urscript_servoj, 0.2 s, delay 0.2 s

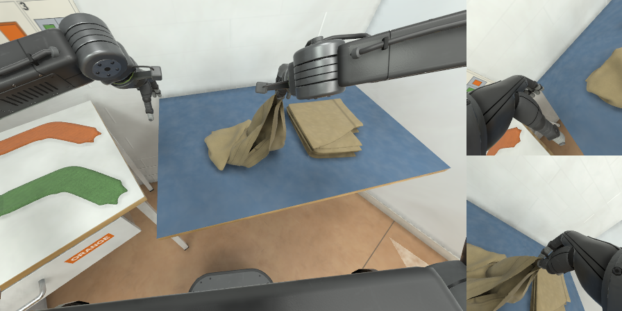R joints 138 42 -131 129 56 -66 103, 518 -162 296, 30 -3 -95, 94 -15 30, 0, tips 13 39 103, 17 49 105, 3 40 105, -11 39 102, -23 40 92. L joints 99 49 -86 112 66 -81 64, 544 166 271, 0 0 -100, -100 0 0, 81, tips 13 10 103, 18 -89 104, 3 -90 105, -11 -90 102, -24 -88 86. Torso joints 688. Base. Head -5 52. Camera 128 -7 570, 60 -6 -79, -9 -100 0
servoj([2.4162, 0.7380, -2.2790, 2.2468, 0.9775, -1.1605, 1.7997]) # right
rq_move(255) # right
set_thumb([0.013, 0.039, 0.103]) # right
set_index([0.017, 0.049, 0.105]) # right
set_middle([0.003, 0.040, 0.105]) # right
set_ring([-0.011, 0.039, 0.102]) # right
set_little([-0.023, 0.040, 0.092]) # right
servoj([1.7270, 0.8560, -1.4999, 1.9483, 1.1600, -1.4127, 1.1141]) # left
rq_move(0) # left
set_thumb([0.013, 0.010, 0.103]) # left
set_index([0.018, -0.089, 0.104]) # left
set_middle([0.003, -0.090, 0.105]) # left
set_ring([-0.011, -0.090, 0.102]) # left
set_little([-0.024, -0.088, 0.086]) # left
set_torso([0.688])
set_base([0.000, 0.000, 0.0000])
set_head([-0.0924, 0.9160])

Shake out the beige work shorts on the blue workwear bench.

servoj([2.4687, 0.8216, -2.1862, 2.2185, 0.9913, -1.1112, 1.5934]) # right
rq_move(254) # right
set_thumb([0.019, 0.077, 0.074]) # right
set_index([0.017, 0.026, 0.093]) # right
set_middle([0.005, 0.027, 0.097]) # right
servoj([1.7258, 0.8559, -1.5009, 1.9492, 1.1579, -1.4120, 1.1154]) # left
